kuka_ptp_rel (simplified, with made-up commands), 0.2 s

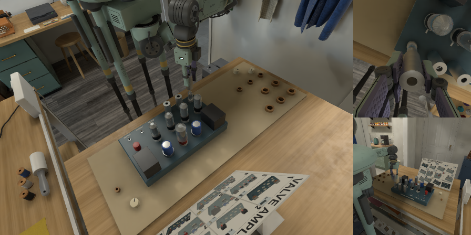R joints -60 107 58 130 56 102 84, 519 -59 182, 0 0 -100, 30 -95 0, 26. Torso joints 616. Base. Camera 925 -458 655, -50 38 -77, 71 70 -12

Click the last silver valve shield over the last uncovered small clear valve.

PTP_REL {A1 -0.14, A2 -1.61, A3 2.62, A4 2.46, A5 2.62, A6 -1.77, A7 -0.68}
GRIP(16.7)
